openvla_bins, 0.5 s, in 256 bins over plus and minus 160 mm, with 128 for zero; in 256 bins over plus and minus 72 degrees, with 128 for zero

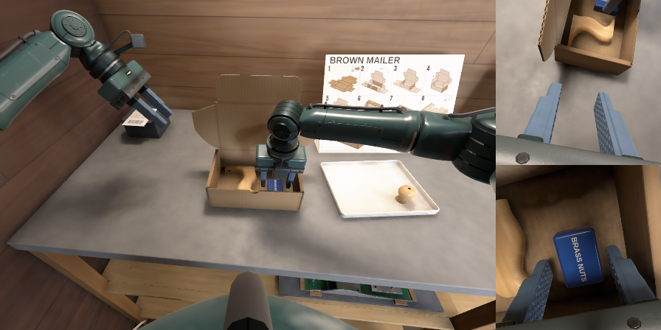R 74 46 580, 0 63 77, 100 5 -4, 55. L -199 -113 512, 60 60 53, -4 68 -73, 34. Base. Head 0 43. Camera 472, 0 -73 -68

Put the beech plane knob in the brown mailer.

174 100 88 128 128 128 147 128 128 128 128 128 128 79 128 128 128 128 128
